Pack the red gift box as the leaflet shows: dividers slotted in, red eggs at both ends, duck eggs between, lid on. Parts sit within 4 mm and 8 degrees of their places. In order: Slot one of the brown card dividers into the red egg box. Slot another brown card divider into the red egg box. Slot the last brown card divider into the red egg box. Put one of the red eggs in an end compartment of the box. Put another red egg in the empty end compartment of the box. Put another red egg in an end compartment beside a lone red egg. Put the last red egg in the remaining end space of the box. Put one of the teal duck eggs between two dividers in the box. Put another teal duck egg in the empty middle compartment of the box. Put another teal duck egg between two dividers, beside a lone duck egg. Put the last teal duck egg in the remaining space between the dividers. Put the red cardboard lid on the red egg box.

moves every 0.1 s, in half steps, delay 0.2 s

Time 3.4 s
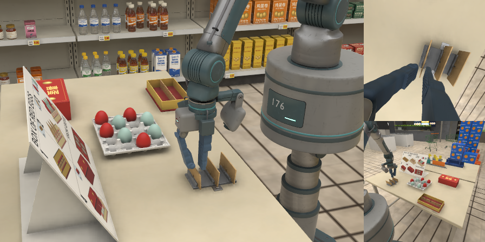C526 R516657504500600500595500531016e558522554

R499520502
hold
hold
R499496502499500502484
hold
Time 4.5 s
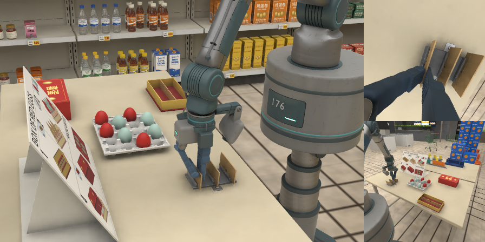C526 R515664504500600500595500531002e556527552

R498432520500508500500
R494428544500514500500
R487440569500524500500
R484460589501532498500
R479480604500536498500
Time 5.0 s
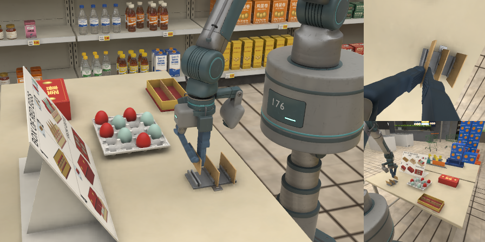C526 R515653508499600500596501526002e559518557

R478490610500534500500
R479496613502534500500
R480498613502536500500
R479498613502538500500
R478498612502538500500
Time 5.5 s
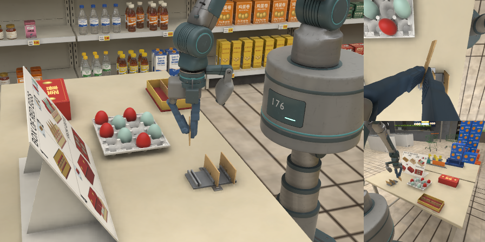C526 R510648533500600499600500497002e556508572

R480498613502538500500
R481498611502538500500
R480498611502538501500
R480498610503538501500
R479498611501536502500
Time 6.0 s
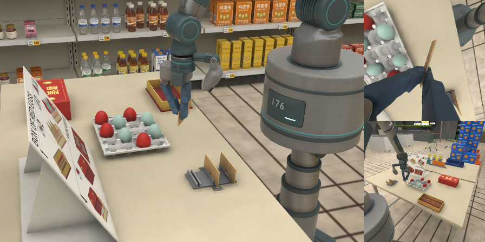C526 R504648562501600499593499464002e552504587

R481496611500536500500
R481498612502538499500
R481498610503538500500
R481498610503538500500
R481498610501538501500
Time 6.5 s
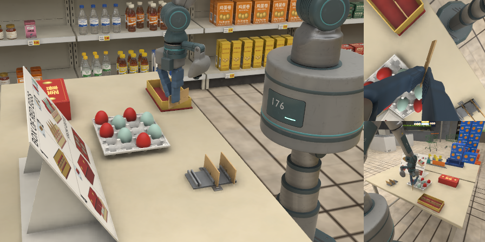C526 R499648590501600499576499435002e548502603

R480498611501536501500
R480500609502536501500
R481508598503536499500
R485520584503534499500
R491526554502528501500
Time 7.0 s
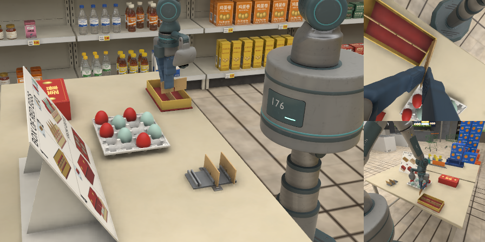C526 R493648619500600499551499414002e545503619

R497522527502520501500
R502512507502510501500
hold
hold
hold
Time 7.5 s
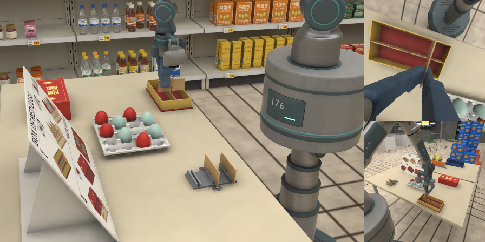C526 R491653632500600500531500405002e540507626

hold
hold
R503498499
R503498497
hold
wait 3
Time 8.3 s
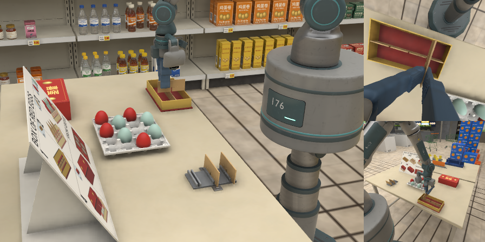C526 R491654631500600500532500405002e540508626

R504502501
R504506501500502500500
R504510499
R504510499
R506510500498500499500
R506508502
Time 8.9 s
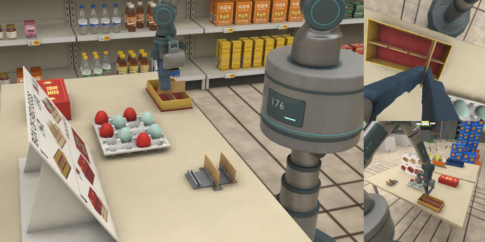C526 R491655631500600500531500405002e539508626

R504508501
R504508501
R504510499
R504510501
R503510499
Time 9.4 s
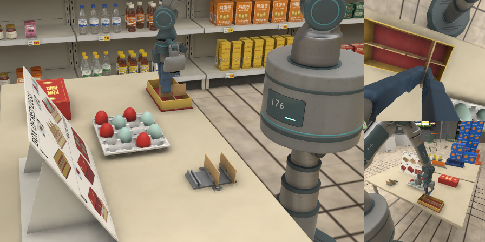C526 R492658631501600499531499405002e538510626

R502510501
R503508499
R502508501
R503508499
R502510501
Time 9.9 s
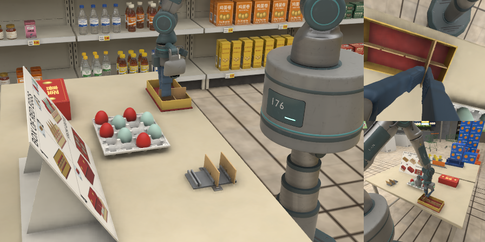C526 R492662631501600499531499405002e536512627

R502510501
R502508501499500502510
R503502499499500502507
R503498499500500500500
R502498501
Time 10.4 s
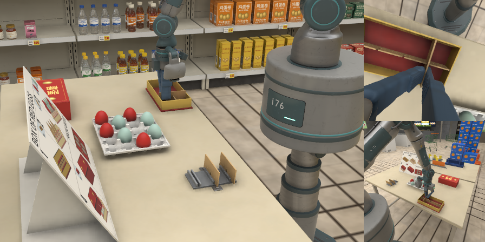C526 R492664632500600499531499405002e534514627

R502496501
hold
hold
hold
R502494501
R503476499
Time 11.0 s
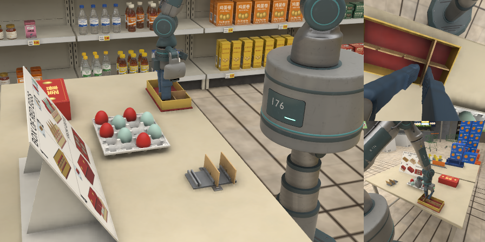C526 R492664632501600499531499405013e534514627

R504456495
R507442484500492500500
R512442468500482500500
R521456440500472500500
R527474414500468500500
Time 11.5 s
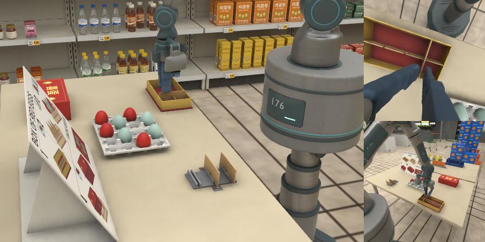C526 R492656629501600499534499406013e538509626

R533488398500468500500
R534494393500468500500
R534498392500466500500
R534498393499464502500
R535498393497464500500
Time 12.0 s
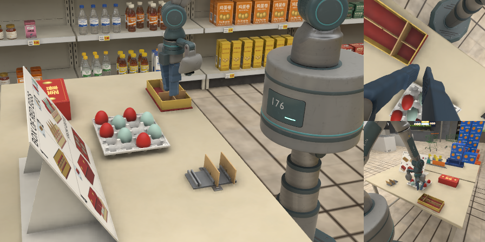C526 R499651606500600500559500419013e545503613

R533496393497462500500
R533498391499462499500
R533498392500462500500
R534498392498462501500
R533496393497462499503
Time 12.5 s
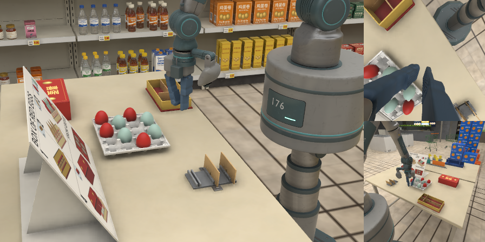C526 R507651579500600500582500442013e549503596

R533498392497462499503
R533498392499462498503
R532498391498462501500
R533498391498462501500
R534498393498462500500
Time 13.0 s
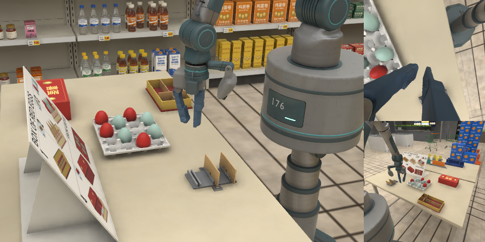C526 R515651551500600501596500473016e555504580

R532498393498462500500
R533498394498462500500
R532500395498462500500
R529506401498464500500
R525514414500466500500
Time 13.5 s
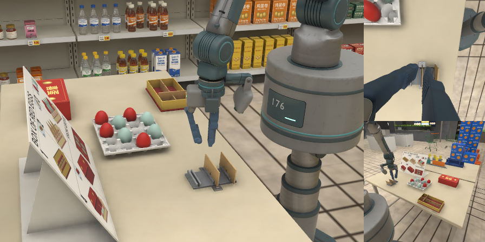C526 R523651523499600500600501507016e561509566

R517518446500474500500
R510518476498480500500
R501510496
hold
hold
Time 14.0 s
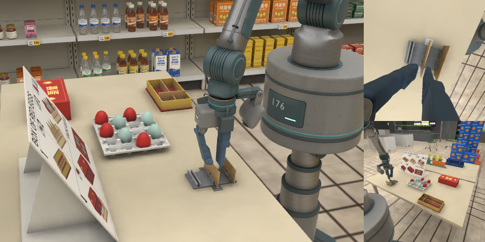C526 R527655508499600501595500530016e564516555

R501498503
hold
hold
R501498504
hold
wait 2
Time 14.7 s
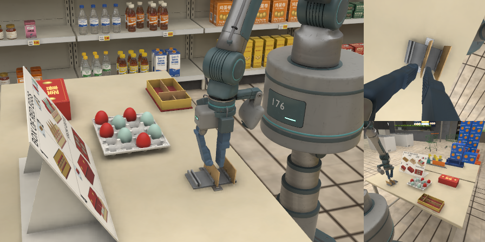C526 R527656508500600500595500530016e564516555

R503514505
R504532506
R503542503
R498534499
R497520501
hold
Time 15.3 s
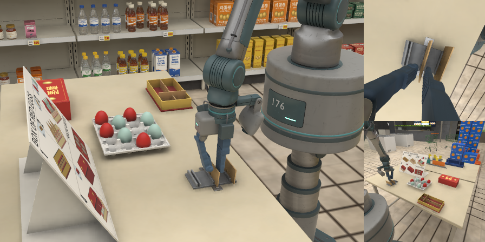C526 R527661508500600500595500530016e562519553

hold
R501496503500500500484
hold
hold
hold
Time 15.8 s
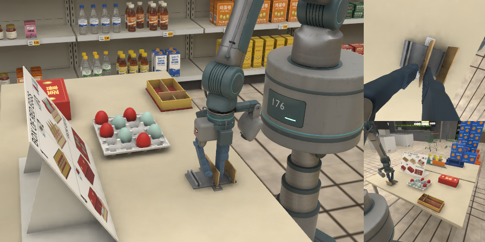C526 R527664508500600500595500530012e561521552

hold
hold
R503478503
R502456507
R499434523501506498500
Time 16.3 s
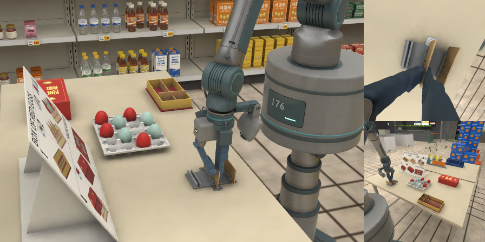C526 R527664508499600500595501531002e561521552

R490426543501514498500
R478438571500524500500
R473460592500530500500
R470480604500534500500
R470490607500532500500
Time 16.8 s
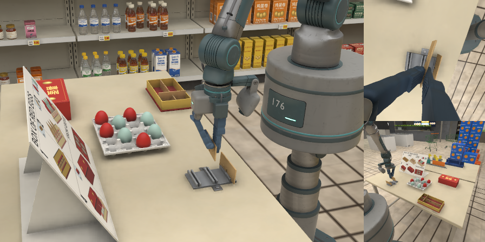C526 R524649518500600500598500519002e564511561

R471496610502532500500
R469498609502534500500
R469496608502534500500
R470498608502534500500
R470498609502534502500
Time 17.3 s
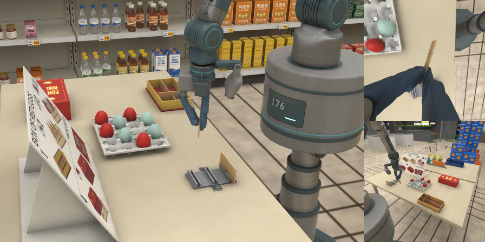C526 R516648545500600499599500489002e559504576

R468498608502534502500
R469498609500534500500
R470498609500534500500
R470498609503534501500
R470496607503534501500
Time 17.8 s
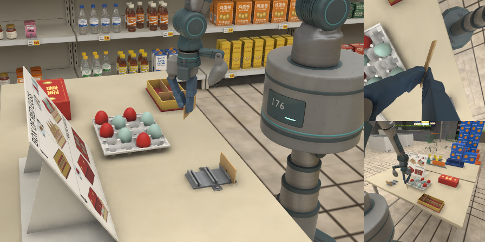C526 R508648573500600499592499460002e553501591

R469496606503534501500
R470498606501534502500
R469498608501534502500
R469498608501534502500
R468496608503534500500
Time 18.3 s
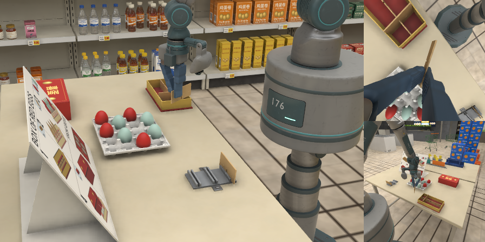C526 R500648601500600499576499434002e548501607

R469496607503534500500
R470498606503534500500
R471500606502534501500
R471508598502534501500
R475518587502532501500
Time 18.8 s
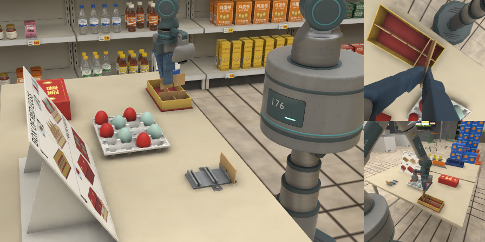C526 R492648628500600499552499415002e545503622

R485526557502526501500
R493524525502520501500
R500514504
R503504499
hold
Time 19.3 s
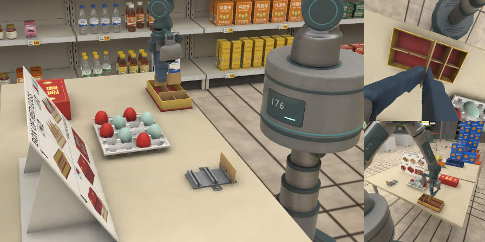C526 R487653644500600500531500405002e540509633

hold
hold
hold
R503496497
hold
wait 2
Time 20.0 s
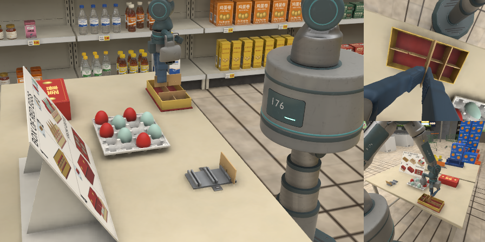C526 R487653643500600500531500405002e539509633

hold
R504502501
R504508501
R504510501498500499500
R502510501
R502508501
R503510499
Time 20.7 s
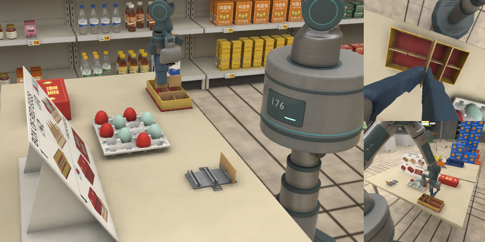C526 R488655644500600500531500405002e539510633

R504510499
R504510501498500499500
R502508501
R502508501
R503510499
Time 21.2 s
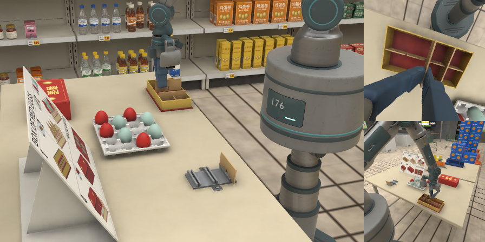C526 R488658644501600499531499405002e537513634

R503510499
R503510499
R502508501
R504508501
R504508501
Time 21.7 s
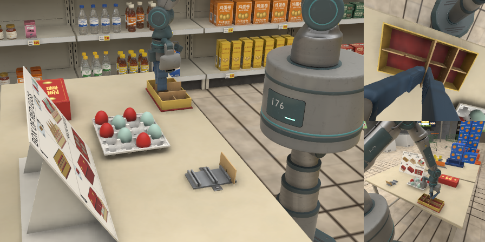C526 R488661644501600498531498405002e535515634

R503510499
R503510499500500500510
R503504499500500500507
hold
R502496501
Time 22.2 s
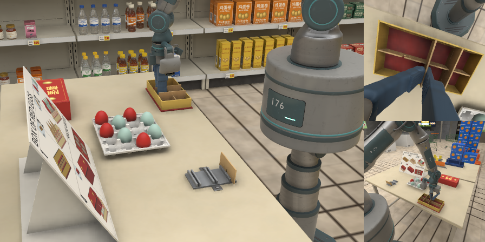C526 R488664644501600498531498405004e533517635

hold
hold
hold
R503476499
R504456495
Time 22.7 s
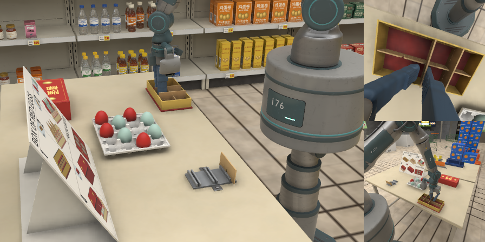C526 R488665644501600498531498405013e533517635

R510438482499492502500
R518438466500484500500
R525452439500474500500
R536474413500470500500
R541490398500470500500
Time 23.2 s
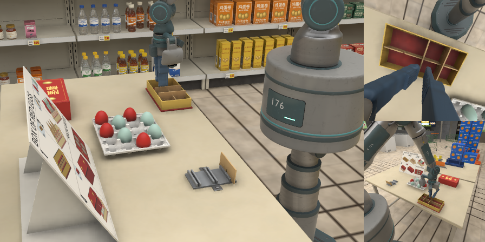C526 R489654640500600498536498407013e539509632

R542494396500472500500
R543496395500470500500
R544498395500466500500
R544498396497464500500
R542496397497466500500
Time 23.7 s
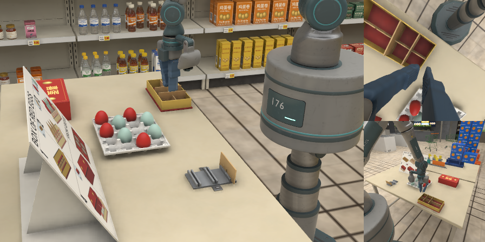C526 R498651616500600499559499419013e545503617

R542498397499466499500
R543498394500466500500
R542498395498464501500
R542496395498464501500
R540498396497466499500
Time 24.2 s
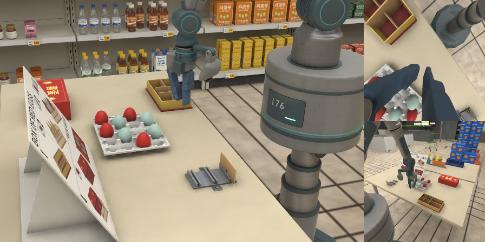C526 R508651589501600500581500441013e549501600

R541498396497466499503
R541498394497466499500
R542498395500466500500
R543498395500466500500
R542498394498464501500
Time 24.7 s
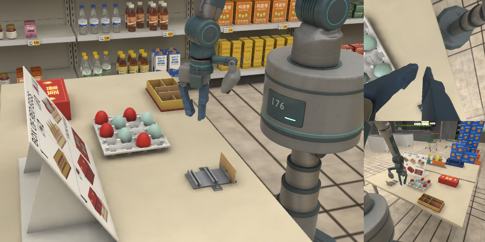C526 R518651562500600500595500468016e556502584

R540498396498464500500
R540498396498466500500
R541498395498466498500
R541500398498466498500
R537506402498468500500
